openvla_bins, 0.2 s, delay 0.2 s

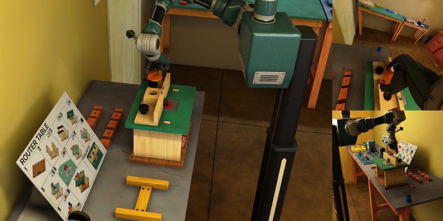R -57 -153 1823, -24 72 65, 62 -41 67, 35, tips 14 13 124, 15 80 125, 6 45 62, -10 43 56, -22 42 50. Base. Camera 1172, 3 -84 -55

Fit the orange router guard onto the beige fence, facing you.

144 141 113 129 98 109 52 128 128 128 128 128 128 128 128 128 128 128 128 128 128 128 128 128 128
